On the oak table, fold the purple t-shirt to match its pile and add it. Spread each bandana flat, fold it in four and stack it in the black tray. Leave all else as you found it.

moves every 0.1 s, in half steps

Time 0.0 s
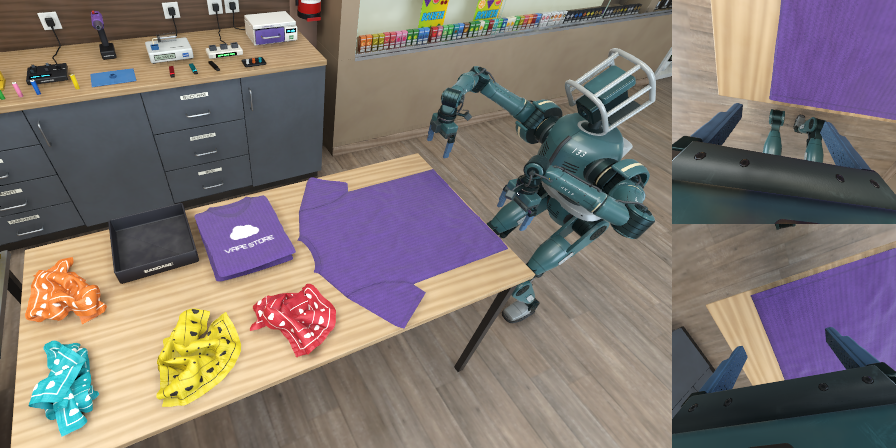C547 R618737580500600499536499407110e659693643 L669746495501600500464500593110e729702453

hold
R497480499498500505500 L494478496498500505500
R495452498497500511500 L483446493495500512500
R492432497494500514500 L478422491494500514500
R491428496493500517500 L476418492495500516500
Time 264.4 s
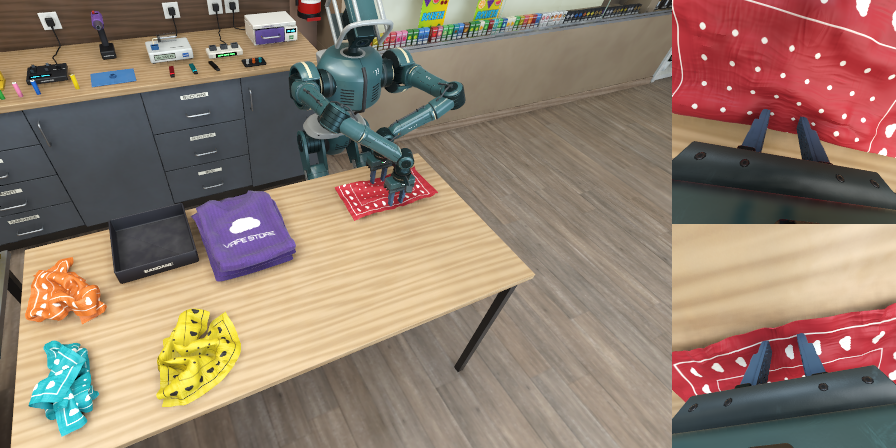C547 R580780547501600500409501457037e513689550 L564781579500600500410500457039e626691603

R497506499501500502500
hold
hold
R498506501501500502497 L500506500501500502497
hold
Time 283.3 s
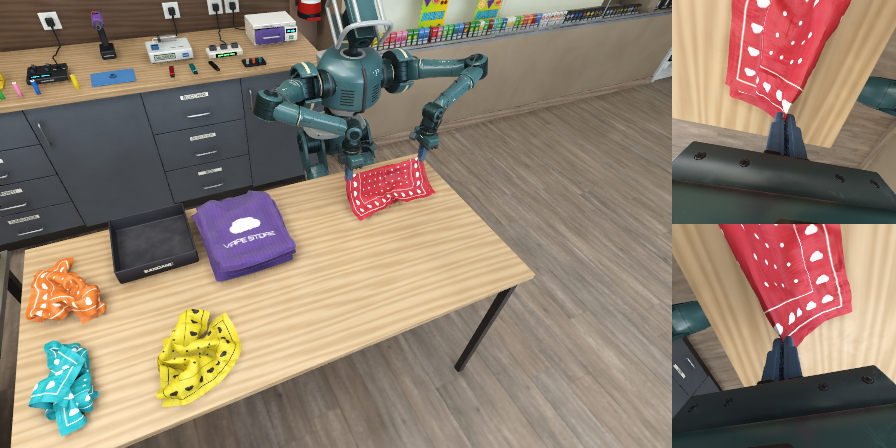C547 R531754551500600500543500410003e458679548 L607754587500600500458500591003e654678641

R513444469 L516444469
R514446466 L517446467
R515448463e511476503 L517448464
R516448460 L519450463
R517452462 L519452463
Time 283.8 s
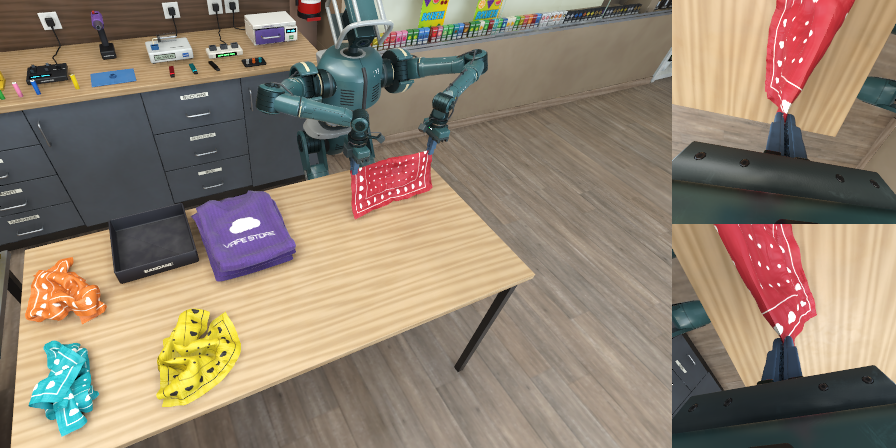C547 R535739541500600500543500410003e460673549 L611739577500600500458500591003e652673639

R516456460 L519456463
R516460460 L518460461
R517464460 L520464460e483484480
R517466460 L519466459
R517468460 L519468459
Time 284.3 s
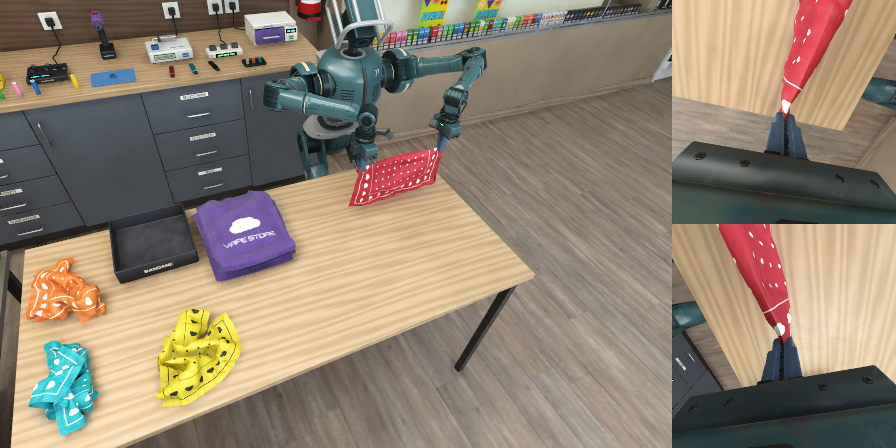C547 R539728530500600500543500410003e466671549 L617728567500600500458500591003e648670635

R517472460 L519472459
R517476460 L520476460
R518478461 L519478463
R517480464 L517480464
R514482466 L516482465
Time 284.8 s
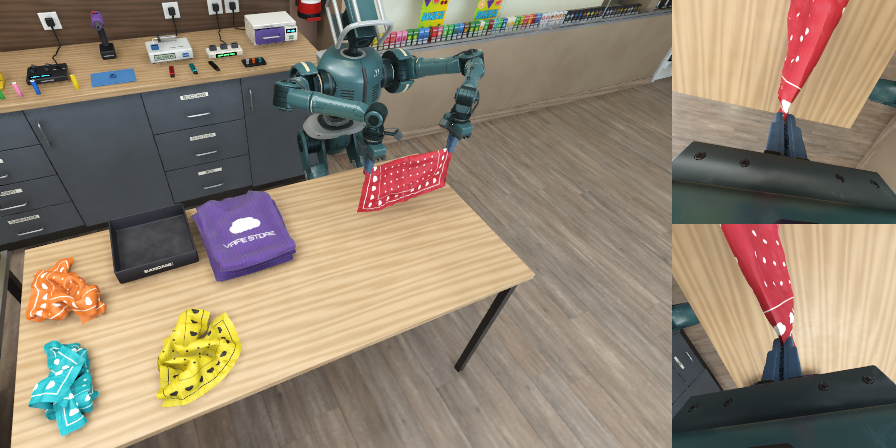C547 R544721520500600500543500410003e474670548 L622721556499600500458500591003e643669628

R511484469 L514486470
R509490482 L509492482
hold
hold
hold
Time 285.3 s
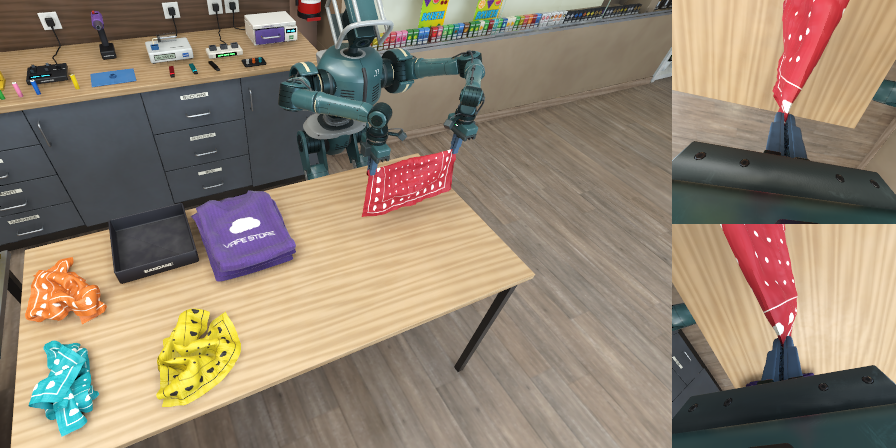C547 R546719516500600500543500410003e478669548 L624719552500600500458500591003e641670625

hold
hold
hold
hold
hold
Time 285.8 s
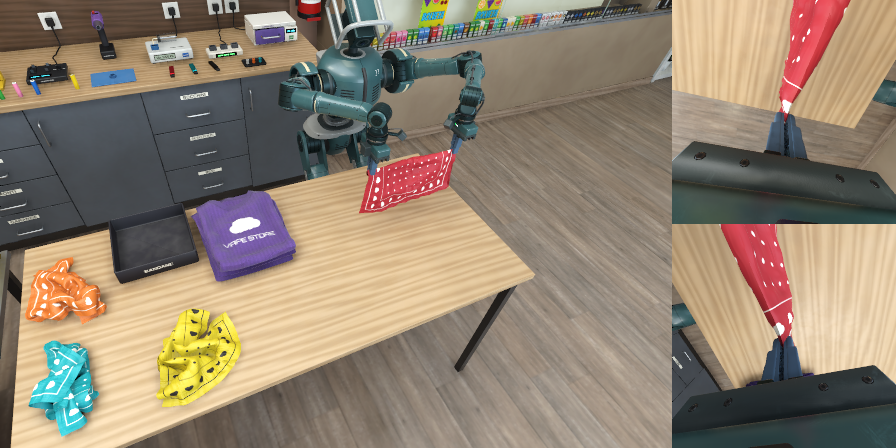C547 R546719516500600500543500410003e478669548 L624719552500600500458500591003e641669625

hold
hold
hold
hold
hold
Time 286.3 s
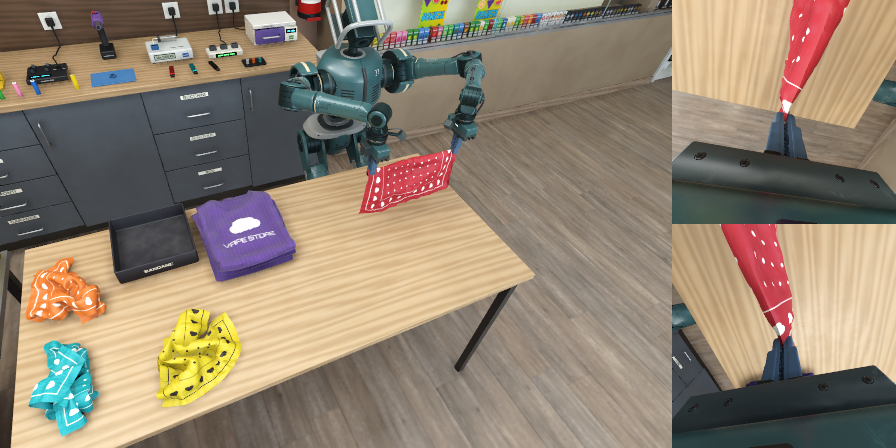C547 R546719516500600500543500410003e478669548 L624719552500600500458500591003e641669625

hold
hold
hold
hold
hold
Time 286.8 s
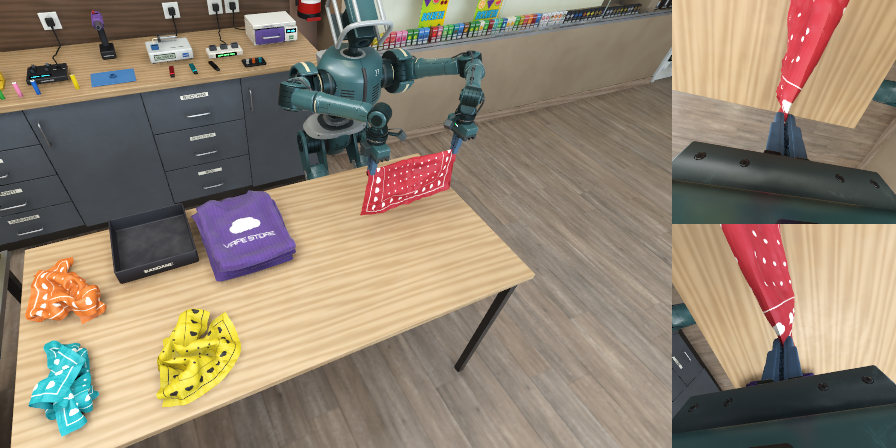C547 R546719516500600500543500410003e478669548 L624719552500600500458500591003e641670625

hold
hold
hold
hold
hold
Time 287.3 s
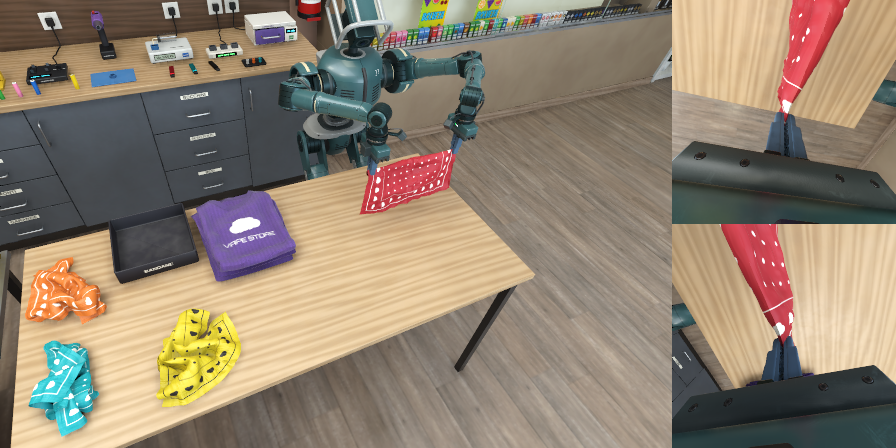C547 R546719516500600500543500410003e478669548 L624719552500600500458500591003e641670625

hold
hold
R503506485 L507506487e491496491
R508512471 L514512475
R510516468 L517514471
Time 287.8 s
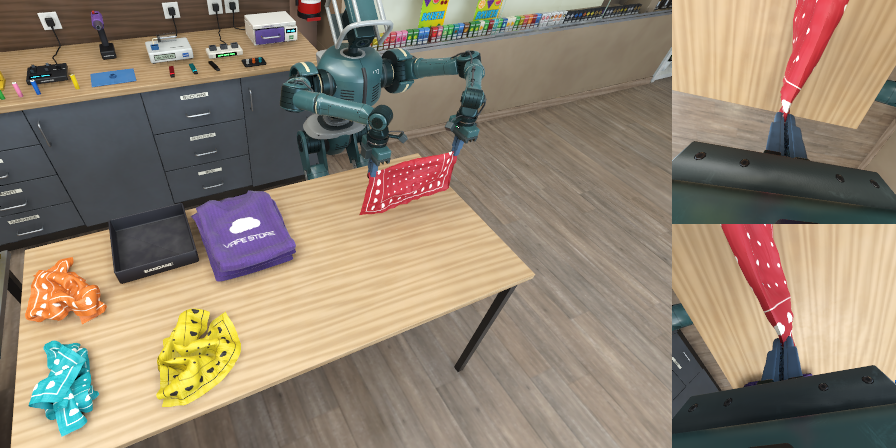C547 R547720513500600500543500410003e480671547 L626721549500600500458500591003e640670623

R510518472e523506497 L516518474
R507518478 L512520480
R505522484 L509522486
R503528492 L505526493
R499530503 L500530500
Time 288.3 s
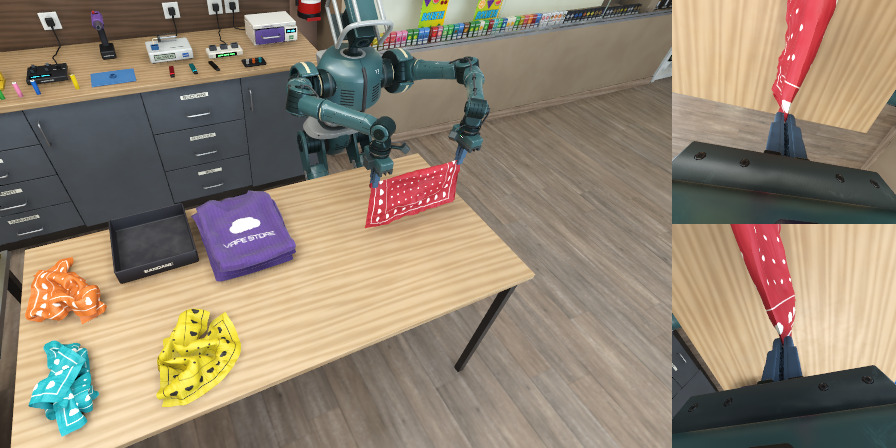C547 R549726507500600500543500410003e484673546 L629726545500600500458500591003e638673619

R495534512 L497534511
R492538515 L493538517
R491540518 L489540519
R490540521 L489540522
R488538524 L490536523e513502516
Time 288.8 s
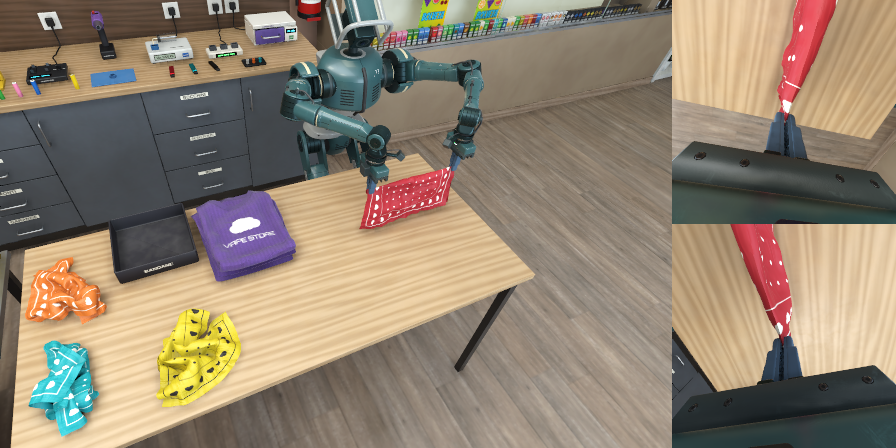C547 R547737512500600500543500410003e479677545 L627737549500600500458500591003e643677622

R487536527 L489534526e513502516
R486534530 L486532530
R485532532 L487534531
R483532533 L486534534
R484534535e479502502 L484534535
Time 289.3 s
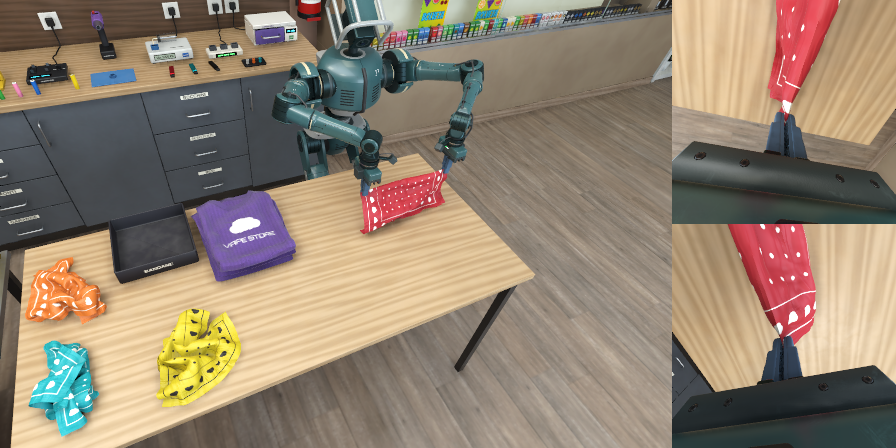C547 R543746520500600500543499410003e472679545 L623746557500600500458500591003e647679627

R484536535 L483534533
R485534532 L483536533499500498500
R483536533497500499500 L486536534497500499500
R484536535496500497500 L486536534497500499500
R484534535 L484534535497500499500e511504517
